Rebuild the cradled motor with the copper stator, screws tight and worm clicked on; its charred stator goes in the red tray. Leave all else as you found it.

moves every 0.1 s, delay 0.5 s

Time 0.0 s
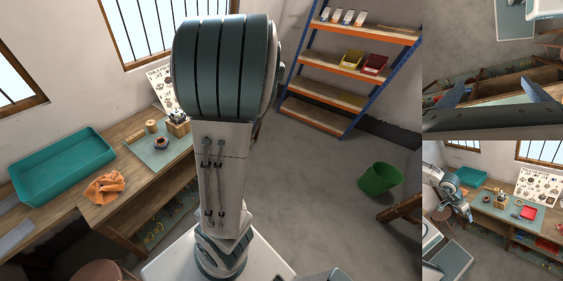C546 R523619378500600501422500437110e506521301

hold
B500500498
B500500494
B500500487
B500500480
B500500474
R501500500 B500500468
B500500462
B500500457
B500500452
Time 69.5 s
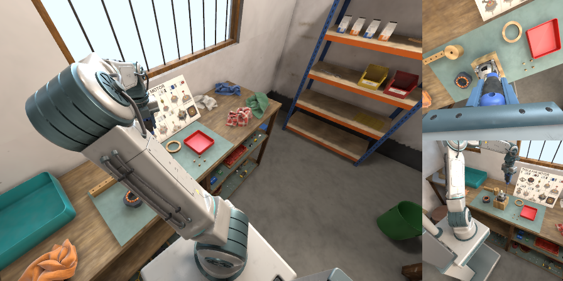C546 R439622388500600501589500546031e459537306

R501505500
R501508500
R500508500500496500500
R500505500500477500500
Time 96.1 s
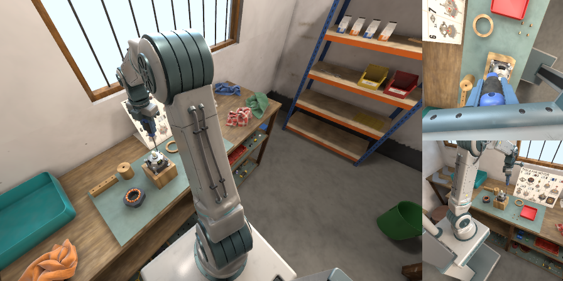C546 R439623388500600501596500474031e489530324

R500500500500552499500
R500500500500553500500
R500499500500553500500
R501499500500553500500
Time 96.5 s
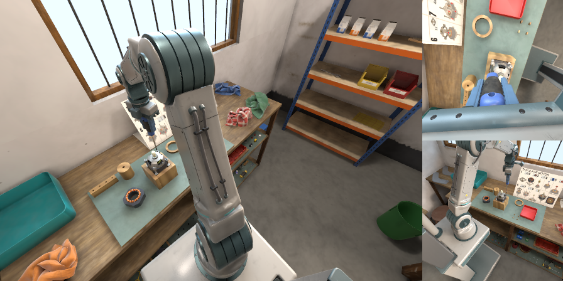C546 R439621388499600501571501430031e488529322

R500500500500553500500
R500500500500553500500
R500500500500553500500
R501500499500553500500
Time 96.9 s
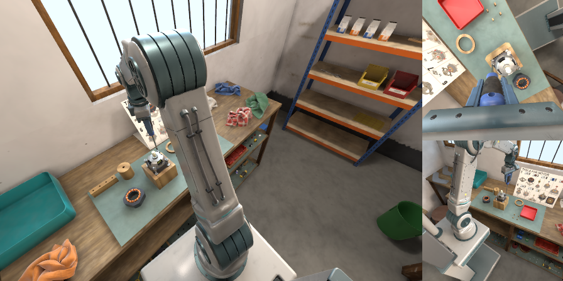C546 R439622388500600501510501400031e485529321

R500500499500553500500
R500499500500552500500
R500499500500552500500
R500500500500553500500
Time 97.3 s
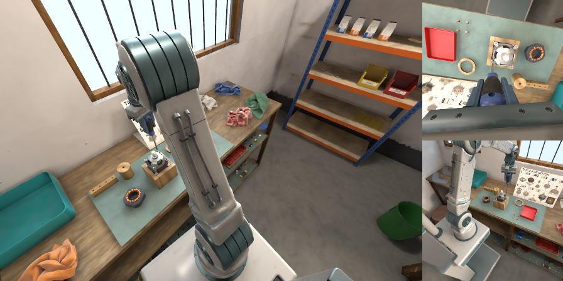C546 R439621388500600501428500431031e483530319

R500500500500553500500
R500500500500553500500
R500499500500553500500
R500500500500553500500
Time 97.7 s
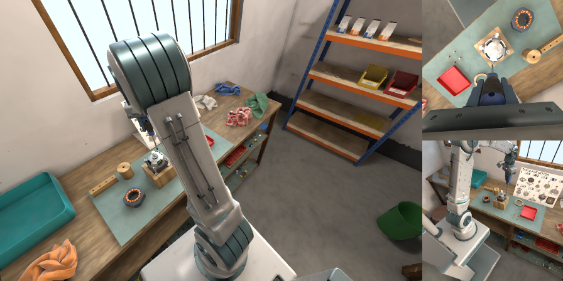C546 R439621388500600501400500493031e480530317

R500500500500553500500
R500500500500553500500e488503493
R500500500500553500500
R500500499500549500500
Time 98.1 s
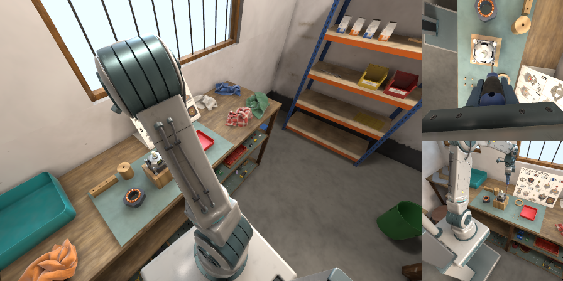C546 R439621388500600500432499574031e476530315

R500504500500530499500
R501507500500511499500
R500505500
hold
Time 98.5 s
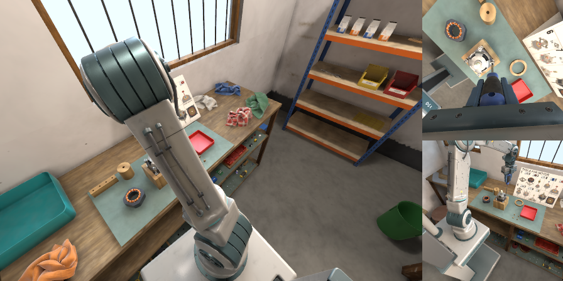C546 R439622388499600500496500600031e472531312

hold
hold
R500502500500477500500
R500502499500455500500
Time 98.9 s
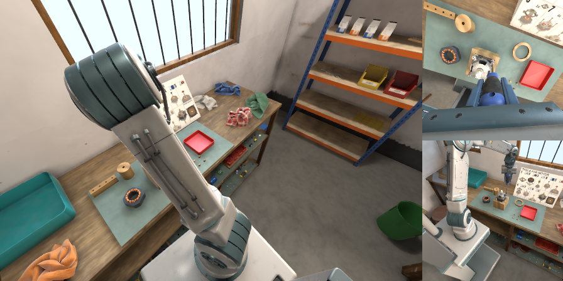C546 R439623388500600501533500594031e470532312

R500502500499447500500
R501502500499446500500
R501502500499445500500
R501502499500445500500
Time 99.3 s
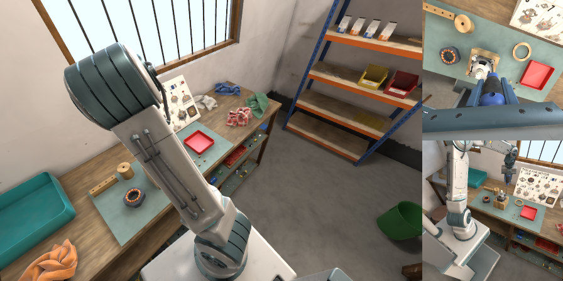C546 R439623388500600501521499598031e470532312

R501502500500446500500
R501502500500446499500
R500502500500446499500
R501502501500446499500
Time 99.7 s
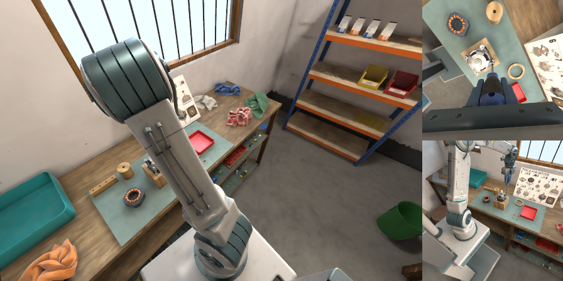C546 R439623388499600501445499583031e475531315

R501502501500445499500
R501502501500445499500
R501502501500446499500
R501502501500446500500
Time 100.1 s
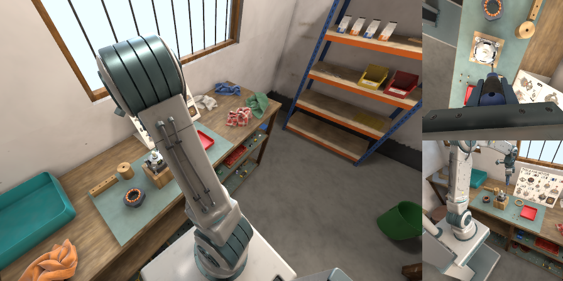C546 R439623388499600501402499518031e479530317

R501502501500446500500
R500502500501446500500
R500502500501445499500
R500502501501445500500
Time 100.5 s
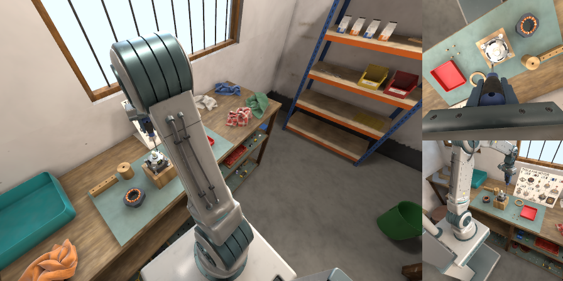C546 R439623388499600501419500442031e482530319

R500502501500446500500
R500502501500446500500
R500502501501446500500
R500502500501446500500
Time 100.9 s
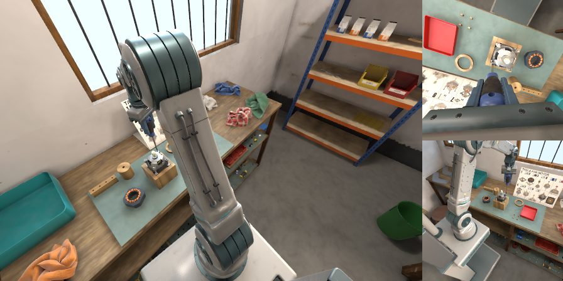C546 R439623388500600501485501401031e485530321

R500502500500445501500
R500501501500449500500
R500498500500468500500
R500494500500491500500
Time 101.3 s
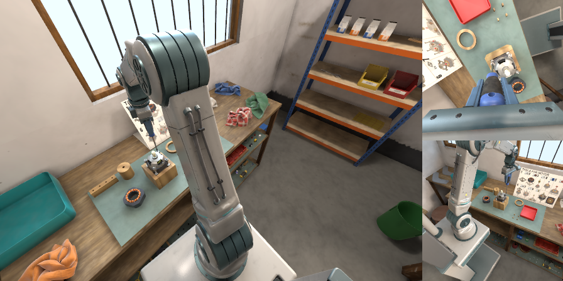C546 R439623388500600501568501427031e488530324

R500494500500519500500
R500497501500542500500
R500499501501551500500
R500499501501553500500
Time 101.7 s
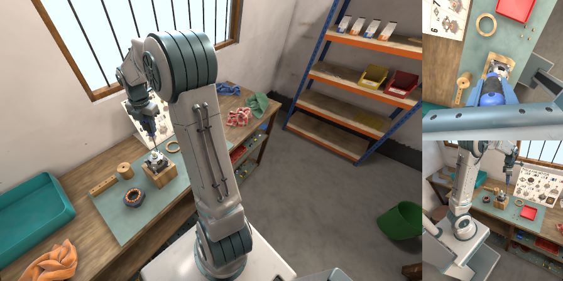C546 R439623388500600501597500475031e491530325

R501500500500553500500
R500500500500553500500
R500500500500553500500e491500493
R500499500500553500500
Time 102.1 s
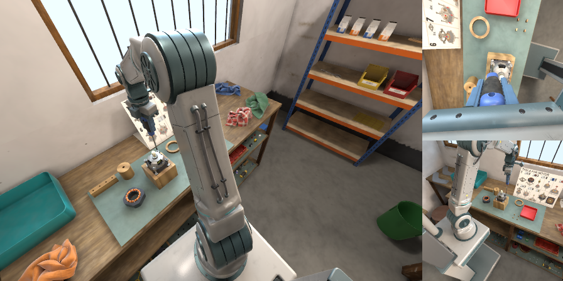C546 R439621388500600501573501432031e489529323

R500499500500552500500
R501500500500552500500
R501500500500553500500
R500500500500553500500
